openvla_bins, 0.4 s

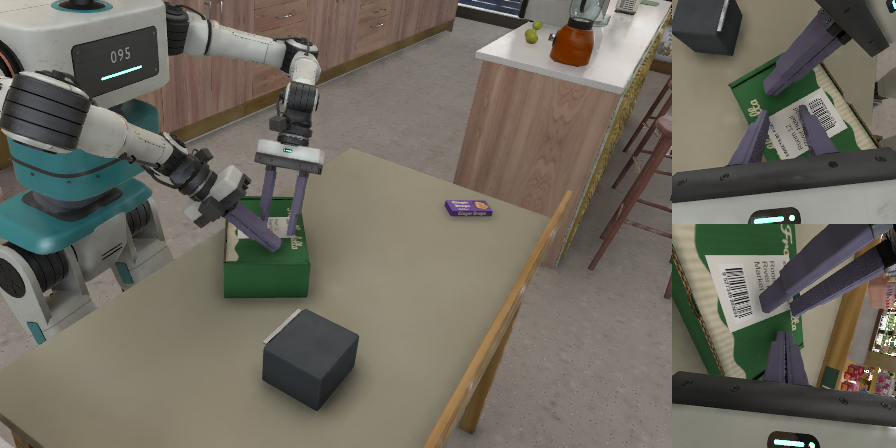R -122 37 1086, 67 61 42, 73 -46 -51, 1. L -118 5 1131, -19 98 5, -97 -19 17, 48. Base. Camera 1543, 10 -84 -54

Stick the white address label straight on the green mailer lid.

128 128 128 128 128 128 12 137 112 154 126 129 129 48 128 128 128
